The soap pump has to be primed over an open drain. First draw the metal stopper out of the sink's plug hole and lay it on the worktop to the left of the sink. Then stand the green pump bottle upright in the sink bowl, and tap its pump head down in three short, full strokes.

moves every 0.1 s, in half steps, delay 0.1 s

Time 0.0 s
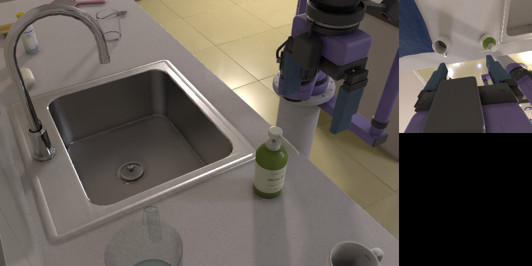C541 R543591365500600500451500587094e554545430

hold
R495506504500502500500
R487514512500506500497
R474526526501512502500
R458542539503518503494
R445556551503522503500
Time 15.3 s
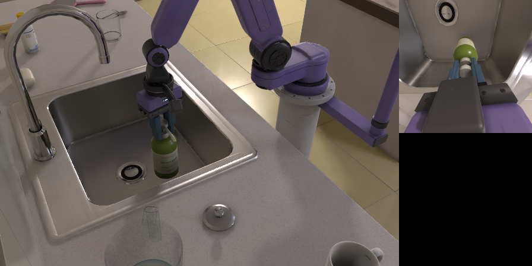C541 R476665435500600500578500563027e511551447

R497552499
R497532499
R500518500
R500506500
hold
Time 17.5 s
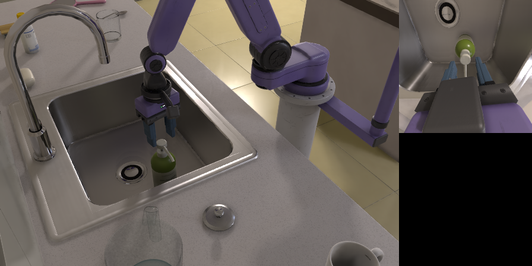C541 R475666435500600500578500563046e509552446

R500500500500500500460
R500500500500500500460
R500500500500500500460
hold
R500500500500500500481
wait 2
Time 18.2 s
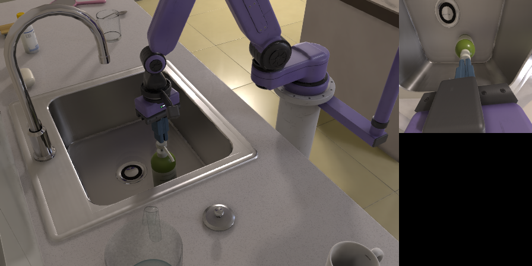C541 R475666435500600500578500563003e509552446

hold
hold
hold
R500522500
R501542502
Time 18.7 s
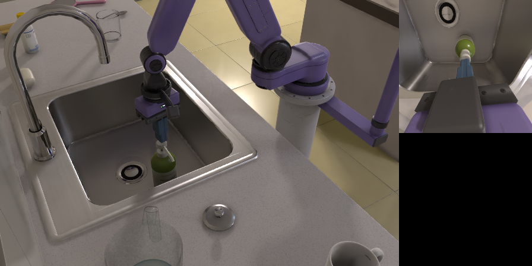C541 R475667435500600500578500563000e509552446

R501538502
R501528502
R501526502
R501526502
R501530502
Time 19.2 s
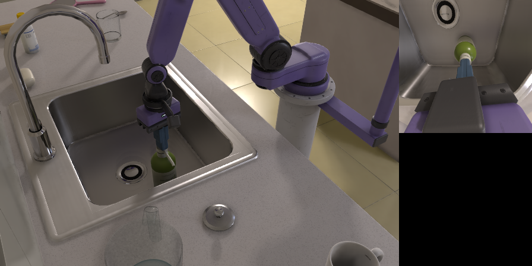C541 R475673435500600500578500563000e504556444

R501526502
R501494502
R501464502
R501486502
R500524500
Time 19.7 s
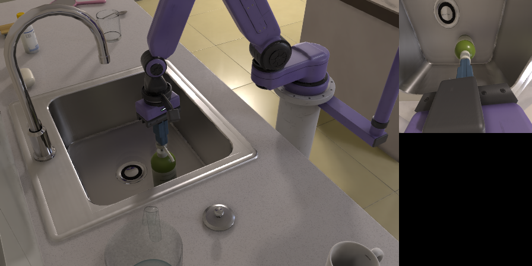C541 R475668435500600500578500563000e508553446

R500532500
R500526500
R500524500
R500526500
R500530500
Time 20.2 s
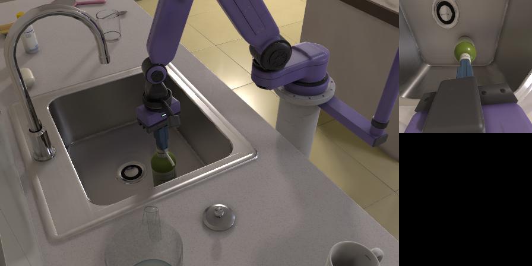C541 R475673435500600500578500563000e504556444

R500526500
R500494500
R500464500
R500484500
R500524500
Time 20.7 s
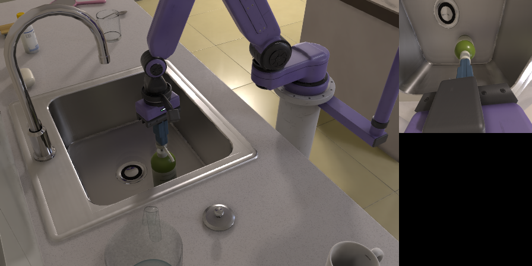C541 R475668435500600500578500563000e507553446

R500532500
R500526500
R500524500
R500524500
R500530500
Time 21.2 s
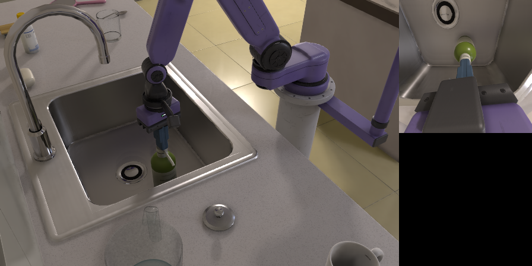C541 R475673435500600500578500563000e504556444

R500526500
R500494500
R500460500
R500464500
R500488500
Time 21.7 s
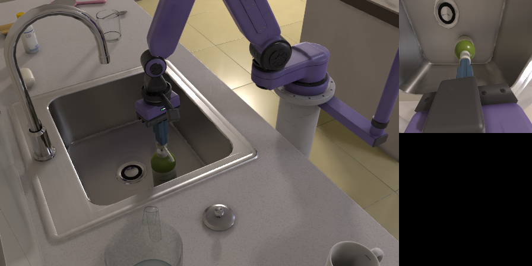C541 R475668435500600500578500563000e508553446

R500496500
hold
hold
hold
R500486500500500500510
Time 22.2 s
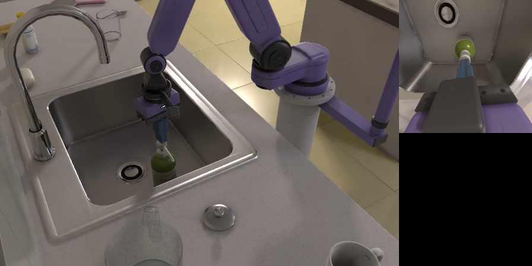C541 R475667435500600500578500563000e509552446

R500470500500500500531
R503446497
R509426496500500500540
R517418493500500500529
R519422492500500500517
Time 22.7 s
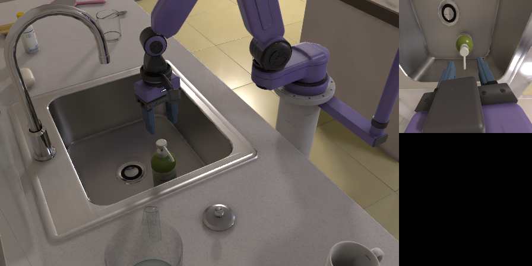C541 R477653434500600500578500563060e519548449

R517442495
R512464497
R506484498
hold
hold
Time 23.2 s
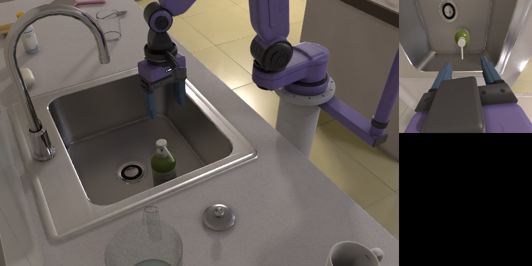C541 R480642433500600500578500563070e531545452

hold
hold
hold
hold
hold
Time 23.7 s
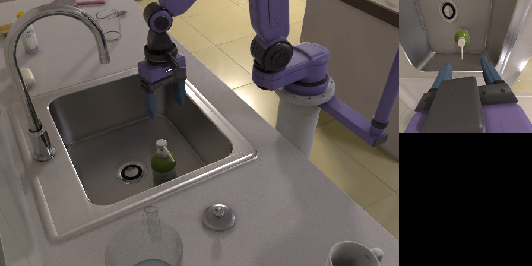C541 R480642433500600500578500563070e531545452

hold
hold
hold
hold
hold
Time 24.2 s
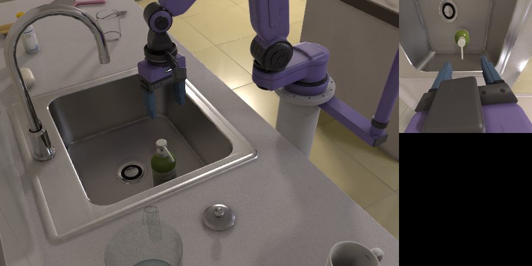C541 R480642433500600500578500563070e531545452

hold
hold
hold
hold
hold
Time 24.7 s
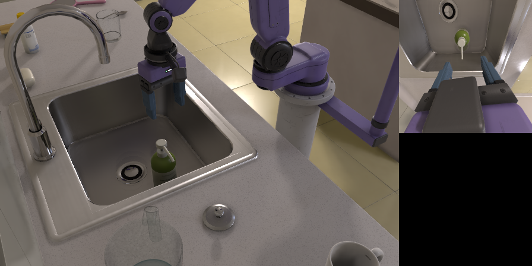C541 R480642433500600500578500563070e531545452

done
